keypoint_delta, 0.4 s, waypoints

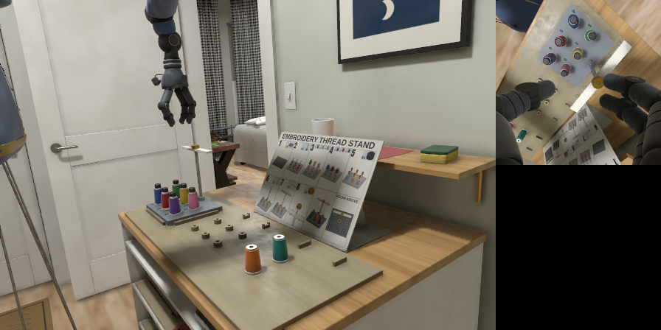R -247 88 1203, -1 100 -1, 39 1 92, 60, tips 0 -42 167, 15 41 169, -15 40 169. Camera 422, -2 21 98, 100 8 0

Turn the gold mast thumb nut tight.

done
